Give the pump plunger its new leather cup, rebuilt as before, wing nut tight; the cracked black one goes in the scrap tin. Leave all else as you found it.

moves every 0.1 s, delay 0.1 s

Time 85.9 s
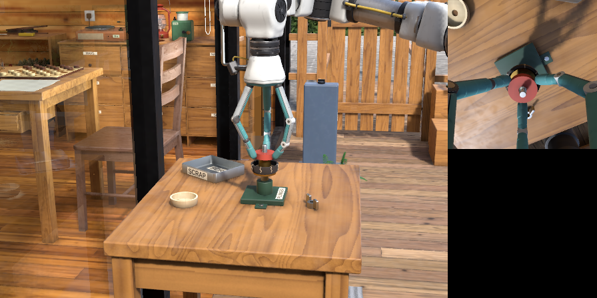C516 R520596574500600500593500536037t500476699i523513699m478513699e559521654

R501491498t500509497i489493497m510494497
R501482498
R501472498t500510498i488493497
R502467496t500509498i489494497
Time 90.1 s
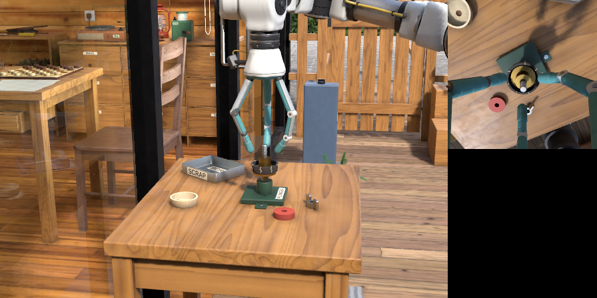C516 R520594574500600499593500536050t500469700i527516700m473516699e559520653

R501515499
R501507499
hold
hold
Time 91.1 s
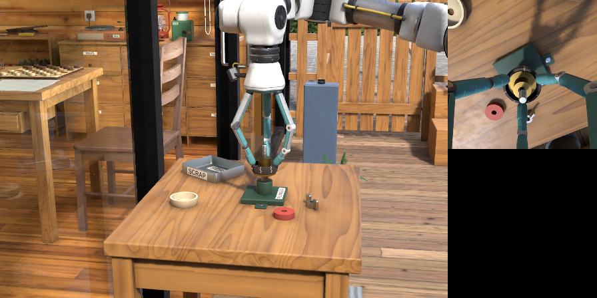C516 R520599574500600500593500536042t500473700i524515700m476514699e559523654

Rt500505500m504498500
Rt500505500m504498500
Rt500505500m504498500
Rt500505500m504498500
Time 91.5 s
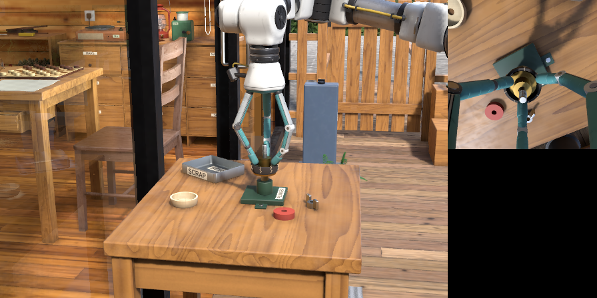C516 R520599574500600500593500536034t500480700i525514700m481511699e559523654

Rt500505500m504498500
Rt500499500m504498500
Rm504497500
Rt500505498i494497498m504497498
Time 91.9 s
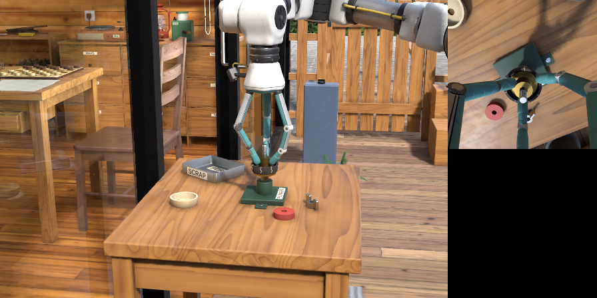C516 R520599574500600499593500536029t500484700i525514700m485509700e559523654

Rt500511497i488494497m508495497
R501498499t500509498i490494497m507496497
R501490499t500508498i493496498m509494497
R501481499t500509497i495497498m510493496
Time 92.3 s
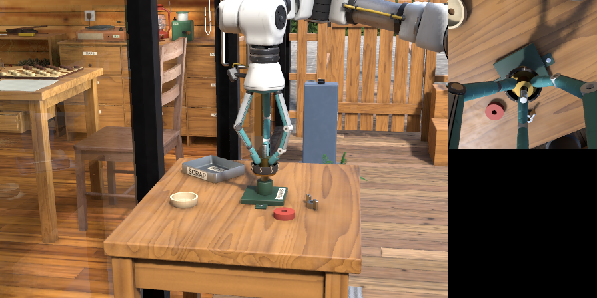C516 R520599574500600499593500536021t500485699i518510698m487509699e559523654

R501471499t500510497i493497498m511492495
R501464499t500511497i492496498m512491495
R501461499
R499461497
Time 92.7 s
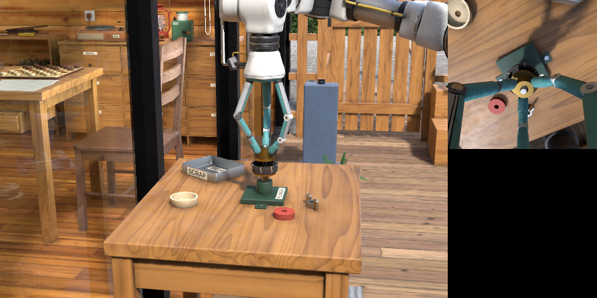C516 R520594574500600499593500536021t500485699i517510698m487509699e560519654

R493465485t500511496i491496497
R484472471
R474486456
R468502447t500509497m510490496e471498450
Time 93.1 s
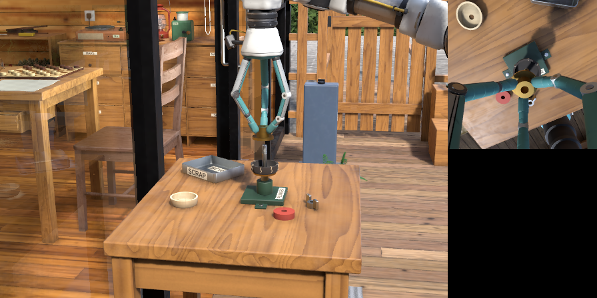C516 R518581571500600499593500536020t500486699i517511698m487509699e558514650

R469523447
R473539453m511489495
R479554464m513490494
R485562474
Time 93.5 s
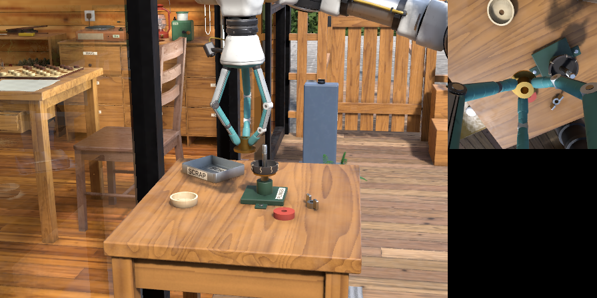C516 R508586555501600500593499536020t500486699i517511698m486509699e549515634

R491562484
R496558490i491496497m511491495
R498546494
R500535497
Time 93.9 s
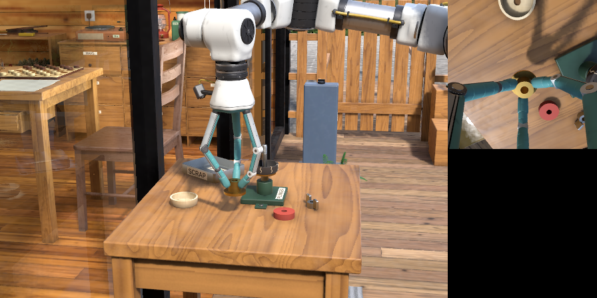C516 R503605549501600500593499536020t500486699i517511698m487509699e544526628

R500521498m513490495
R501512499
R501505499
hold
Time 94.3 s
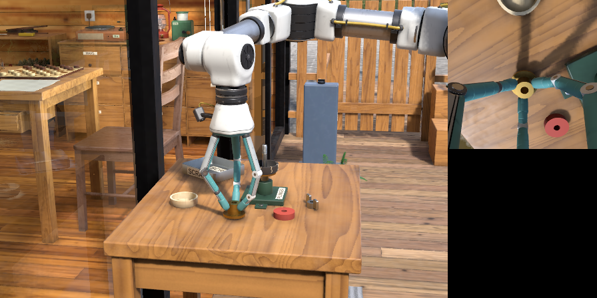C516 R503615548500600500593500536020t500486699i516511698m486509699e543531627

hold
Rt500507498i494497498m509493497
R501499499t500502499i498499499m503498499
R501498499t500499500i501500500m499500500
R501496499t500499500i501501500m499500500
R501489499t500498500i501501500m499501500
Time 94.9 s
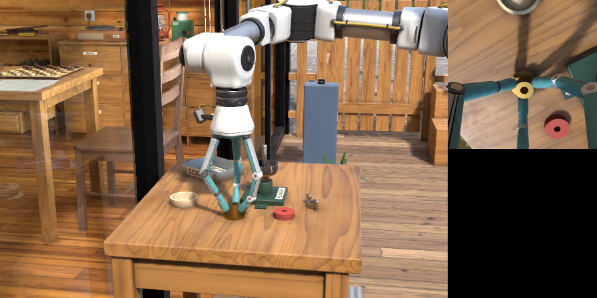C516 R503615548500600500593500536023t500485699i517512698m485510699e543531627

R501480499t500498500i502501500m498501500
R502467501t500493500i505503501m495503500
R503455503t500487500i511505501m490505500
R507446509t500483500i515507501m486507500
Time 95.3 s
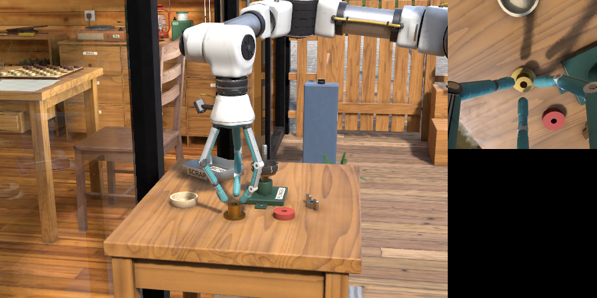C516 R503609548500600500593500536033t500479699i521514698m481512699e543528627

R512442517t500483500i516508501m485508500
R519447528e518472529
R525456537i504502500e523476538
R530470545i499499500
